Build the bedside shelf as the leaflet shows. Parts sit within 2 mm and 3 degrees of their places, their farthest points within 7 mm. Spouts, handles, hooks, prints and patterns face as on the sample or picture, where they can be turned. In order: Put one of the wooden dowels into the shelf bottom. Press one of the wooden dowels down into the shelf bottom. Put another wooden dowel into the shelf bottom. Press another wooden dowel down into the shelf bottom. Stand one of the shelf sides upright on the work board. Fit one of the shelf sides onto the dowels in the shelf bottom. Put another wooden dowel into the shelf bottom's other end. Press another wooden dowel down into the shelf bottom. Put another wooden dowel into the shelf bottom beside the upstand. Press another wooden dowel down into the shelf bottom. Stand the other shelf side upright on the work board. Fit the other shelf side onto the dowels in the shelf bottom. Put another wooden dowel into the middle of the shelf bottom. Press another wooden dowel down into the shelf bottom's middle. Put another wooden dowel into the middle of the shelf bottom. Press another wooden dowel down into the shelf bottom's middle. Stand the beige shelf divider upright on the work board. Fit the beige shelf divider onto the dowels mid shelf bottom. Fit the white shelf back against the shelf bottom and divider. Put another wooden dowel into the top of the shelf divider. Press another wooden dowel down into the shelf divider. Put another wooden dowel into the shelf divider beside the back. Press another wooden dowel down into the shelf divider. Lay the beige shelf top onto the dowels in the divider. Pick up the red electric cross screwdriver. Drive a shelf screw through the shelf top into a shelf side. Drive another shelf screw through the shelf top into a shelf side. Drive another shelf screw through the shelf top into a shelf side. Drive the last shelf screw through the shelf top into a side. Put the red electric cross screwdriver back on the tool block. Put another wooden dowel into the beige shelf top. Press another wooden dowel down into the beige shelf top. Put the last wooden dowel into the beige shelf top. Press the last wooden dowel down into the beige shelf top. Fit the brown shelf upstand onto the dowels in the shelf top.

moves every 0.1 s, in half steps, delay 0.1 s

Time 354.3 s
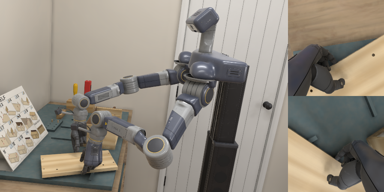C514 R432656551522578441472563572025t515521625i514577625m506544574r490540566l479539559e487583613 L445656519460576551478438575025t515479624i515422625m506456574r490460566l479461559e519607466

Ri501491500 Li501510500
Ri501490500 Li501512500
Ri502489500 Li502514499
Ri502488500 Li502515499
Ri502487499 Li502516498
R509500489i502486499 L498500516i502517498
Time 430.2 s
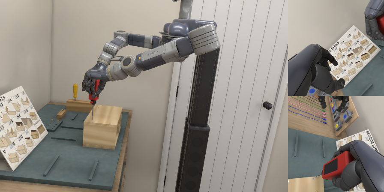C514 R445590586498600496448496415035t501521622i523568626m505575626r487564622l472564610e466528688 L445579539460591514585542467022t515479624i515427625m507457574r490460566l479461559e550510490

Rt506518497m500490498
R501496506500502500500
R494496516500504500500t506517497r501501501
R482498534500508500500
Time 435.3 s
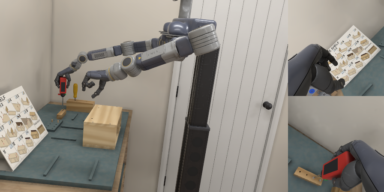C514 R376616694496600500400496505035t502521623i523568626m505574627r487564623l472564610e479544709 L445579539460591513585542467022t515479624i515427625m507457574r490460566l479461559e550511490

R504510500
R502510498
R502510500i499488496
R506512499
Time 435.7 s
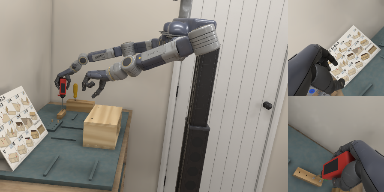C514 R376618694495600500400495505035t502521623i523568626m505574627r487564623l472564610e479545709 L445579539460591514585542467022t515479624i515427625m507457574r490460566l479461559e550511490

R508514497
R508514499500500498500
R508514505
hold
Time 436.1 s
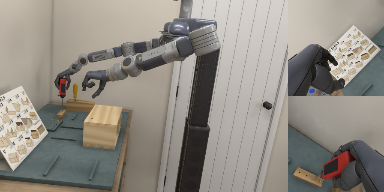C514 R376618694494600501400494505034t501521622i524568625m506574627r487565623l472564610e479546708 L445579539460591514585542467022t515479624i515427625m507457574r490460566l479461559e549511490

R506512501
R504502496
R504492496
R504476498
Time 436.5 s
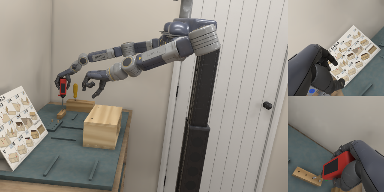C514 R376618695495600501400495505034t501521622i524567625m506574627r487565623l472564610e479545708 L445579539460591514585542467022t515479624i515427625m507457574r490460566l479461559e549511490

R504462502
R506456501e499472510
R506462499
R504472498
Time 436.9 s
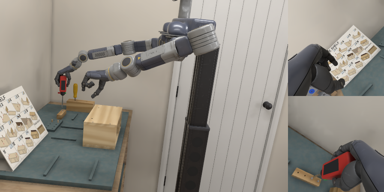C514 R376612694495600500400495505035t501521622i524568625m506574627r487565623l472564610e479542711 L445579539460591513585542467022t515479624i515427625m507457574r490460566l479461559e550511490

R502484500
hold
hold
hold
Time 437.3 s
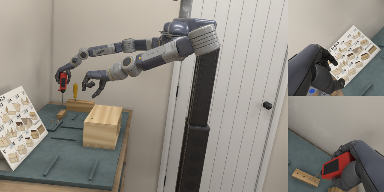C514 R376609694495600500400495505035t501521622i524568625m506574627r487565623l472564610e479540711 L445579539460591513585542467022t515479624i515427625m507457574r490460566l479461559e550511490

hold
hold
hold
R504496500
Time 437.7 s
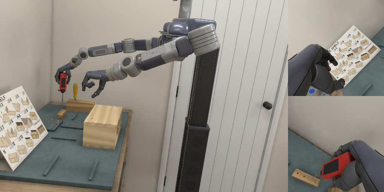C514 R376609694495600500400495505035t501521622i524568625m506574627r487565623l472564610e479540711 L445579539460591514585542467022t515479624i515427625m507457574r490460566l479461559e550511490

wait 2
R504502500502500500500
R506510501
R506520499504500502500
R504524496506500503500
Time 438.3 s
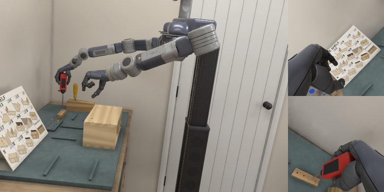C514 R376610694495600501400495505035t501521622i524568625m506574627r487565623l472564610e479540711 L445579539460591513585542467022t515479624i515427625m507457574r490460566l479461559e550511490

R502520496
R504514498504500500500
R504506498
hold
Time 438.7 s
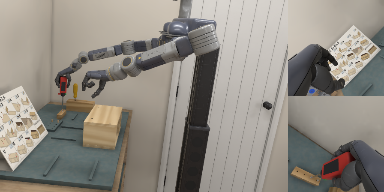C514 R376615694494600504400494505035t501521622i524568625m506574627r487565623l472564610e479543710 L445579539460591513585542467022t515479624i515427625m507457574r490460566l479461559e550511490

hold
R504498500
R502502500
R502506500
R502508500
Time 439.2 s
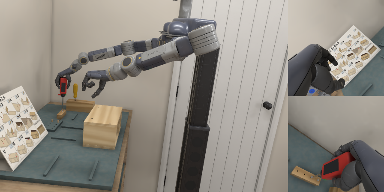C514 R376616694494600505400494505035t501521622i524568625m506574627r487565623l472564610e479543709 L445579539460591513585542467022t515479624i515427625m507457574r490460566l479461559e550511490

R502510500
R502508498
R506510497
R508512497
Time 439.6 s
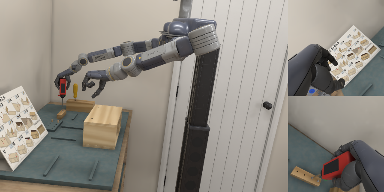C514 R376618694494600505400494505035t501521622i524567625m506574627r487565623l472564610e478544708 L445579539460591514585542467022t515479624i515427625m507457574r490460566l479461559e550511490

R508512501
R506512505
hold
R504510500
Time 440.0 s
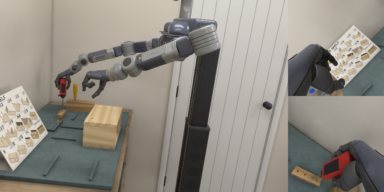C514 R376618694494600505400493505034t500521622i524567625m506574627r487565623l472564610e478545708 L445579539460591514585542467022t515479624i515427625m507457574r490460566l479461559e549511490

R504502498i497490498r501499500
R504490500
R504476500
R504462500i498488496r501501500e501476510
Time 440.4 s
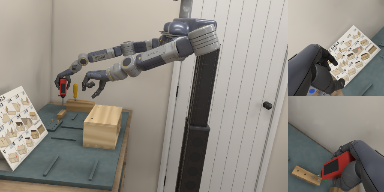C514 R376618694495600505400494505035t501521622i523568626m506574627r487564623l472564610e478544709 L445580539460591514585542467022t515479624i515427625m507457574r490460566l479461559e549511490

R504456500e499474508
R506460501e499480506
R506472499e496488502
R502484498
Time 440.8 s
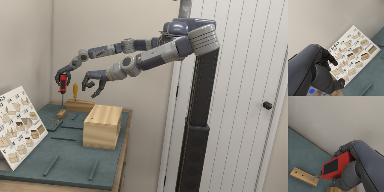C514 R376610694494600505400494505035t502521623i523568625m506574627r487564623l472564610e479539711 L445579539460591513585542467022t515479624i515427625m507457574r490460566l479461559e550511490

hold
hold
hold
hold
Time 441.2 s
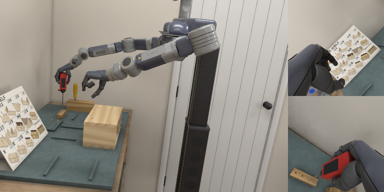C514 R376609694494600505400494505035t502521623i523568625m506574627r487564623l472564610e479539711 L445579539460591514585542467022t515479624i515427625m507457574r490460566l479461559e550511490

R506502501
R506510501
R504520502498500500500
R502524500498500502500
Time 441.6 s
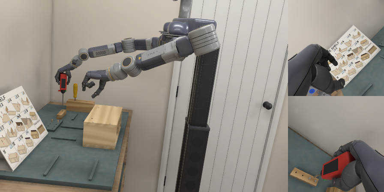C514 R376610694494600505400494505035t502521623i523568625m506574627r487564623l472564610e479539711 L445579539460591514585542467022t515479624i515427625m507457574r490460566l479461559e550511490

R502520498
R504514500
hold
hold
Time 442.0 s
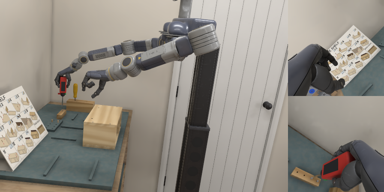C514 R376615694494600504400494505035t502521623i523568625m506574627r487564623l472564610e479543710 L445579539460591513585542467022t515479624i515427625m507457574r490460566l479461559e550511490

hold
hold
R502500498498500498500
R502506498
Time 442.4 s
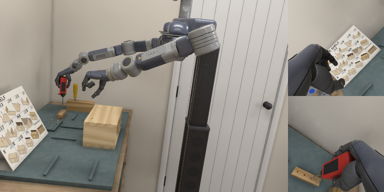C514 R376615694494600504400494505035t502521623i523568625m506574627r487564623l472564610e479543710 L445579539460591513585542467022t515479624i515427625m507457574r490460566l479461559e550511490

R504510500
R504508502
R502508500
R502508500
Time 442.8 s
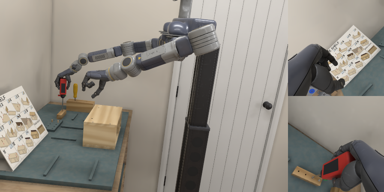C514 R376618694495600503400495505035t502521623i523568625m506574627r487564623l472564610e479544709 L445579539460591514585542467022t515479624i515427625m507457574r490460566l479461559e550511490

R504510498
R506512497
R508512499
R508512505
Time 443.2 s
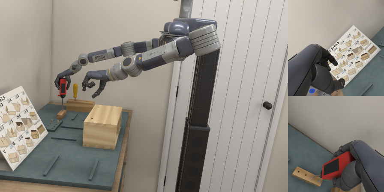C514 R376618694494600503400494505035t501521622i523567625m506574627r487565623l472564610e478545708 L445579539460591514585542467022t515479624i515427625m507457574r490460566l479461559e550511490

R504508504
R504506500
R504496498
R504486500
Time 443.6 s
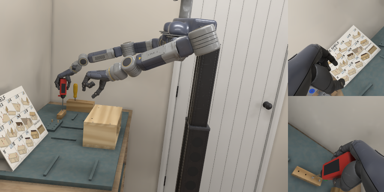C514 R376618694495600503400494505034t500521622i523567625m506574627r487565623l472564610e478545708 L445579539460591514585542467022t515479624i515427625m507457574r490460566l479461559e549511490

R502472500e499480506
R504458500e499476510
R506456501e501478510
R506462501e499482506
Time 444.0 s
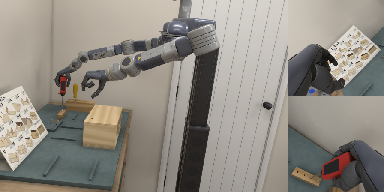C514 R376613694495600503400495505035t501521622i523567625m506574627r487565623l472564610e479542710 L445580539460591513585542467022t515479624i515427625m507457574r490460566l479461559e550511490

R504474498498500500500e496488500
R502484500
hold
R502496500
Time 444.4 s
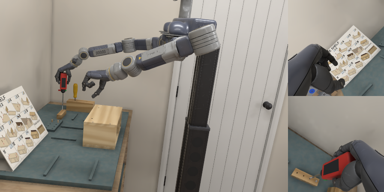C514 R376609694495600502400495505035t501521622i523567625m506574627r487565623l472564610e479539711 L445579539460591514585542467022t515479624i515427625m507457574r490460566l479461559e550511490

hold
hold
R504492500
R506486499
R515474495502496500500
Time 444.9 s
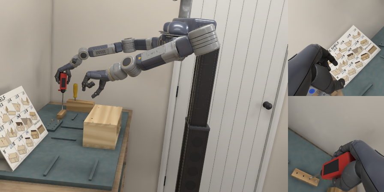C514 R376608694495600502400495505035t501521622i523567625m506574627r487565623l472564610e479539712 L445579539460591514585542467022t515479624i515427625m507457574r490460566l479461559e550511490

R527462493502492500500
R544446486500488500500
R560436482500482500500
R571430477500478500500e547460549
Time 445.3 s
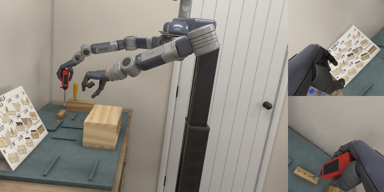C514 R381601692495600502400495500035t501521622i523567625m506574627r487565623l472564610e483535717 L445580539460591514585542467022t515479624i515427625m507457574r490460566l479461559e550511490

R577430474500476500500e548456545
R581434472500474500500e554466542
R583440472500472500500e555474538
R588454469498472498500e557476534
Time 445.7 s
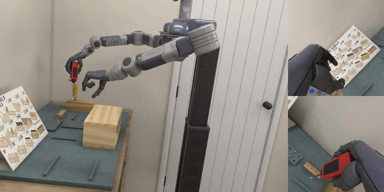C514 R397587687494600502402494483035t501521622i523567625m506574627r487565623l472564610e495526728 L445579539460591514585542467022t515479624i515427625m507457574r490460566l479461559e550511490

R594468467498470498500e555486530
R598482466500468498500e557498528
R600490466500468500500e560504526
R602496464500466500500e560508522
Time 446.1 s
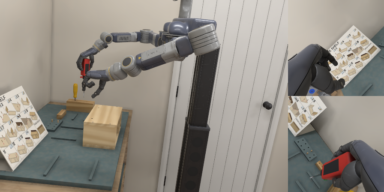C514 R417580680494600501408495461035t501521622i523567625m506574627r487565623l472564610e508523735 L445579539460591514585542467022t515479624i515427625m507457574r490460566l479461559e550511490

R602496462498466500500e557510518
R602498462498466498500e559512516
R602496464500466500500e559508514
R602500464500468500500e554512507
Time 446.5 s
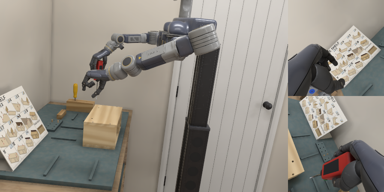C514 R438580673494600499420494440035t501521622i523567625m506574627r487565623l472564610e521524740 L445579539460591513585542467022t515479624i515427625m507457574r490460566l479461559e549511490

R600496464500468500500e554512507
R596500465500468498500e550514507
R588502469498472498500e542510502
R569506477498478500500
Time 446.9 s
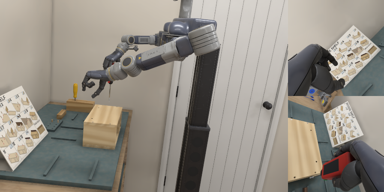C514 R460580665493600499437495422035t501521622i523567625m506574627r487565623l472564610e534527742 L445579539460591514585542467022t515479624i515427625m507457574r490460566l479461559e549511490

R546506485500484500500
R525506492
R510506497
hold
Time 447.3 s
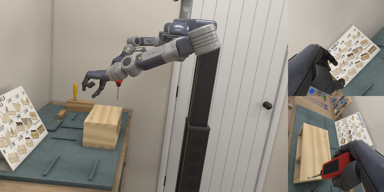C514 R470582662494600498447495415035t501521622i523567625m506574627r487565623l472564610e539529742 L445579539460591514585542467022t515479624i515427625m507457574r490460566l479461559e549511490

R502498498500498500500
hold
R504498500500500500500
hold
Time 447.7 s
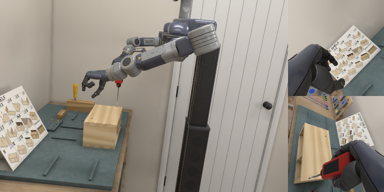C514 R471582661494600498448495415035t501521622i523567625m506574627r487565623l472564610e539529742 L445579539460591513585542467022t515479624i515427625m507457574r490460566l479461559e549511490

R502500500
R502502500
R502510500500500502500
R504516498
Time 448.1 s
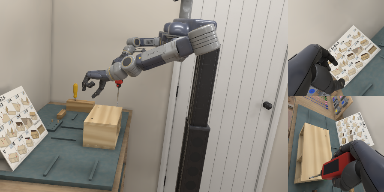C514 R471583662494600498447495415035t501521622i523567625m506574627r487565623l472564610e539530742 L445579539460591513585542467022t515479624i515427625m507457574r490460566l479461559e549511490

R504520498
R504520500
R502518500
R502516500e498504500
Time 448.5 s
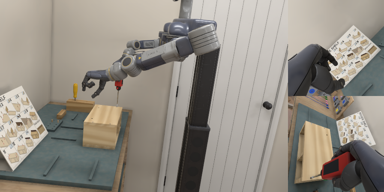C514 R471588661494600497448495415035t501521622i523567625m506574627r487565623l472564610e540533742 L445579539460591513585542467022t515479624i515427625m507457574r490460566l479461559e549511490

R502512500e498500500
R504512502
R504512502
Ri498490498r501499500
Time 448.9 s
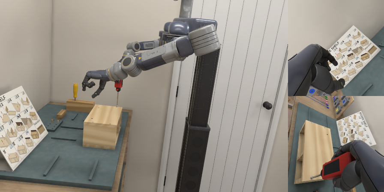C514 R471589661493600497448494415034t499521622i523567625m506574627r487565623l472564610e539533741 L445579539460591514585542467022t515479624i515427625m507457574r490460566l479461559e549511489

hold
hold
hold
R504512504t505527494i498486496m499488497r501498499
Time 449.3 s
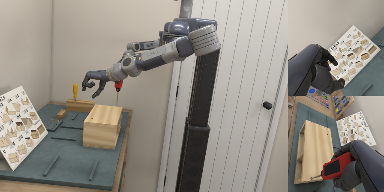C514 R471590661493600497448494415034t498521622i523566625m506574627r487565623l472564610e539533741 L445580539460591514585542467022t515479624i515427625m507457574r490460566l479461559e549511489

R504514504t508543483i497477491m499483494r501496499
R502518504t513552477i497472488m499480493r501494498
R501518506t516550478i497476489m499480493r501491497
R503518508t520550479i498478490m499480493l500499500
